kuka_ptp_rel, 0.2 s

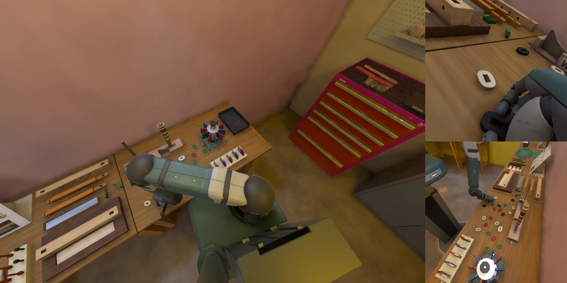R joints -59 80 109 -50 28, 270 404 -4, -18 24 -95, 80 60 0, 15, tips 17 25 106, 18 65 108, 6 44 74. Torso joints 780. Base. Camera 5 150 978, 51 -18 -84, -33 -94 0

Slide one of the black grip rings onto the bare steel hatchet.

PTP_REL {A1 0.21, A2 0.91, A3 0.15, A4 -2.47, A5 4.00}
GRIP(10.8)
SET_thumb({thumb_x -0.1, thumb_y 1.8, thumb_z 0.1})
SET_index({index_x -0.3, index_y -1.9, index_z -0.6})
SET_middle({middle_x 0.0, middle_y 0.0, middle_z -1.0})
